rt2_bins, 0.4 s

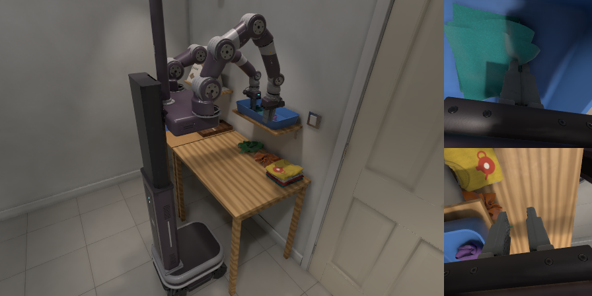R 423 -198 431, 1 10 -99, -100 1 -1, 27. L 606 149 345, 3 -1 -100, -1 100 -1, 3. Base. Camera -425 -1085 951, 46 73 -50, 85 -53 2

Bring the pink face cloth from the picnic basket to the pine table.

0 128 128 128 128 128 128 182 129 134 127 128 128 128 200 128 128 128
